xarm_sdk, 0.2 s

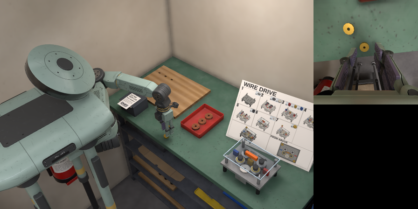R 548 -15 61, 0 -1 -100, -6 -100 1, 42. Camera -169 -1031 1335, 42 62 -66, 77 -63 -10
arm.set_servo_cartesian([547.6, -15.4, 61.4, 179.6, 0.1, -3.3])
arm.set_gripper_position(294)

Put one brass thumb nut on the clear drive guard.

arm.set_servo_cartesian([545.2, -9.7, 48.4, 180.0, 0.3, -1.4])
